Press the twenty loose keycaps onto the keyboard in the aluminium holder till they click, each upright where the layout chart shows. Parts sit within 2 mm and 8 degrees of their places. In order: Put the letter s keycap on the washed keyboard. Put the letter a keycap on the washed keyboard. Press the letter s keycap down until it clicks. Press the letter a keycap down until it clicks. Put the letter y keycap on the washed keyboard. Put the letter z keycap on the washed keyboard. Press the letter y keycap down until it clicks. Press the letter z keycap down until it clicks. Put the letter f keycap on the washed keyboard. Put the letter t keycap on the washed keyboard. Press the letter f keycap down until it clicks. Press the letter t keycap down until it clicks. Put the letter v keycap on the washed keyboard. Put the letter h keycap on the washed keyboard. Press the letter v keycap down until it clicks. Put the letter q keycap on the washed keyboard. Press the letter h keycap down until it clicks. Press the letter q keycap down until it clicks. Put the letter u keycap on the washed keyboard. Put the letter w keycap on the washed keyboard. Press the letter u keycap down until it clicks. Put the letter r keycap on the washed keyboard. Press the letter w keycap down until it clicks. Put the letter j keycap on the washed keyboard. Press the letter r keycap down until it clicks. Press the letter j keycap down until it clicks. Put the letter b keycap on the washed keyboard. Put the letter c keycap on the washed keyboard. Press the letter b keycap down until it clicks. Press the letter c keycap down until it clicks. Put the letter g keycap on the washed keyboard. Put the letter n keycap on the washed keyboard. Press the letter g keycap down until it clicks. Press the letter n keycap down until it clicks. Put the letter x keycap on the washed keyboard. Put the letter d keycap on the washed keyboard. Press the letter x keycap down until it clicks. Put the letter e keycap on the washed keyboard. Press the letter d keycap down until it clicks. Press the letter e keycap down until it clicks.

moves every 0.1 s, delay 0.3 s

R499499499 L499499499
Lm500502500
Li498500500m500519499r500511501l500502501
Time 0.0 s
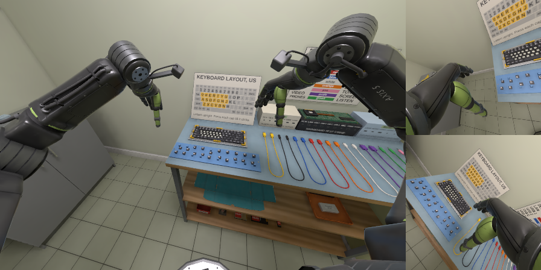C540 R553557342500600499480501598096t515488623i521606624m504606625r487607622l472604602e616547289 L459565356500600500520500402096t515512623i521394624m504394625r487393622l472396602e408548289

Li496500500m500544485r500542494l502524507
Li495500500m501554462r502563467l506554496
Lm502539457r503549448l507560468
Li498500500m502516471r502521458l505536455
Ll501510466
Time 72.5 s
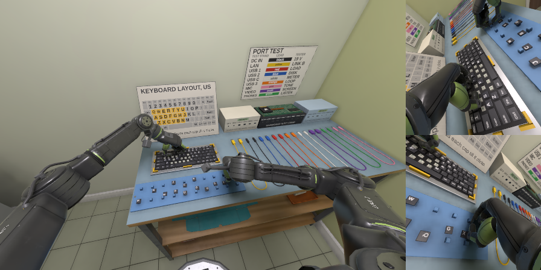C540 R525629331500600500504500600004t517533607i518560608m506544574r490540566l479539560e600588296 L466624360499600499403499477014t517474606i517432608m507456574r490459566l479461560e414577289

Ri500496499m500500497r500500497l501500498
R499498499t500502499i500497500m500500497r500500497l501501498
R499497499m500500497l500500498
R499494499i501497499r500501498l500501498
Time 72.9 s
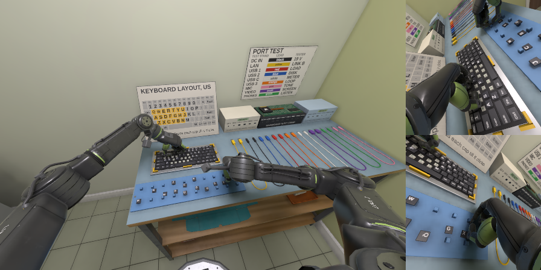C540 R525629331500600500504500600003t518533606i518559607m506544571r490540563l479539557e600588296 L466624360499600499403499477014t517474606i517432608m507456574r490459566l479461560e414577289

R499492499
R499490499t500503498i501496498
R500490499e500493504
R500493499
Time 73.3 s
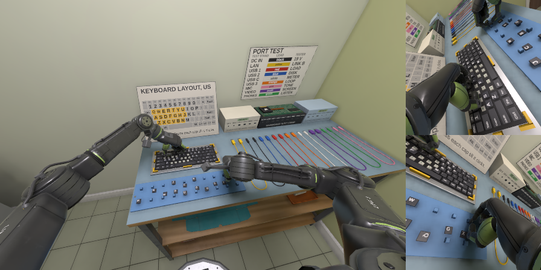C540 R525627331500600500504500600003t518533606i518558608m506544567r490540560l479540554e600588296 L466625360499600499403499477014t517474606i517432608m507456574r490459566l479461560e414577289

hold
hold
R502495495500494500500
R506493491500488500500
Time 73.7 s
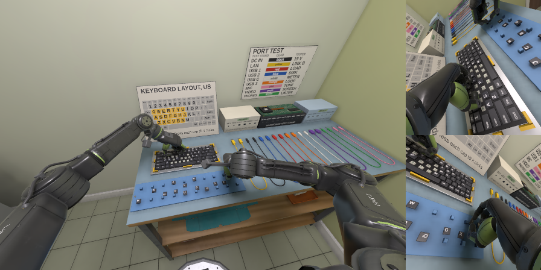C540 R525624331500600500504500600003t518533606i519558608m506544567r490541560l479541554e600585298 L466624360500600499403499477014t517474606i517432608m507456574r490459566l479461560e414577289

R507496490500486500500
R507502490500487500500
R505505493500490500500
R502506496500495500500
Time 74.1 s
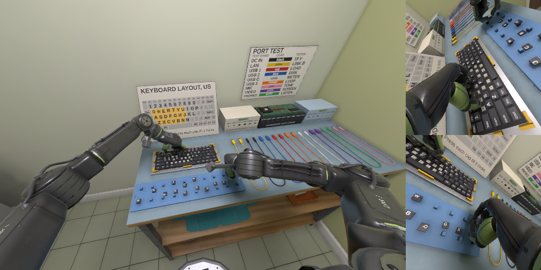C540 R527623329500600500493500600003t518533606i519558608m506544567r490541560l479541554e604583295 L466624360500600499403499477014t517474606i517432608m507456574r490459566l479461560e414577288

R500507498
R500508499
R499507499
R499504499t500502499i500497498
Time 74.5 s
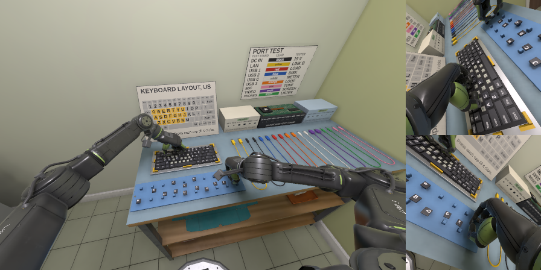C540 R528625327500600500481500598003t518533606i519558608m506544567r490541560l479541554e609581291 L466624360499600499403499477014t517474606i517432608m507456574r490459566l479461560e414577289

R500502499t500501500i500499500
R500501499t500499500i500501500
Rt500497500i500504500
Rt500494500i500506500
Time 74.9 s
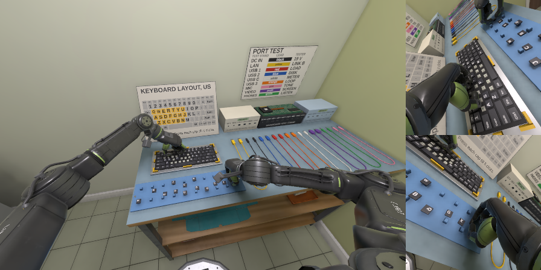C540 R528628327500600500481500598003t518533607i518558608m506544567r490541560l479541554e610582290 L466624360499600499403499477014t517474606i517432608m507456574r490459566l479461560e414577289

Rt500496500i499506500m500500503r500500502l500499502
Rm500500505r500500504l500499504
R499496499m500500505r500500504l500499504
R499493499m500500504r500500504l500499503
